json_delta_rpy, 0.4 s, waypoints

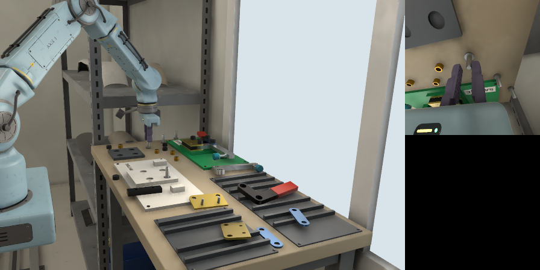R 516 318 32, 1 1 -100, 0 100 1, 18. Base. Camera 160 -897 352, 41 88 -24, 91 -42 3

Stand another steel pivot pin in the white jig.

{"arm": {"position": {"x": -0.3, "y": 0.2, "z": -11.7}, "rotation": {"roll": -0.5, "pitch": 0.7, "yaw": 0.1}}, "base": {"forward": 0.0, "left": 0.6, "turn_left": 0.0}}
